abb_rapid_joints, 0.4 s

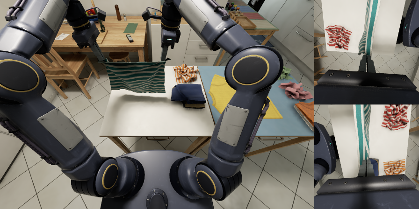R joints -23 38 16 48 -20 102 -56, 510 -28 1132, 0 14 -99, 100 0 0, 1. L joints -5 25 2 53 -13 103 -86, 510 254 1132, 0 -14 -99, -100 0 0, 2. Torso joints 440. Base. Head 0 56. Camera 44 1 1442, 56 0 -83, 0 -100 0
T_ROB_R: MoveAbsJ [-22.7,38.1,16.2,48.2,-20.0,101.7,-56.5], vmax, fine, tool0;
T_ROB_R: g_MoveTo 1.3;
T_ROB_L: MoveAbsJ [-4.9,25.5,1.8,52.7,-13.3,103.1,-86.5], vmax, fine, tool0;
T_ROB_L: g_MoveTo 2.3;
Set_torso [440.3];
Set_base [0.0,0.0,0.0];
Set_head [-0.1,56.1];

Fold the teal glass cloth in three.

T_ROB_R: MoveAbsJ [-22.3,37.8,16.2,48.3,-20.0,101.8,-56.9], vmax, fine, tool0;
T_ROB_R: g_MoveTo 0.0;
T_ROB_L: MoveAbsJ [-4.0,25.5,1.6,52.2,-13.3,103.3,-87.7], vmax, fine, tool0;
T_ROB_L: g_MoveTo 0.0;
Set_base [-0.2,0.0,0.0];
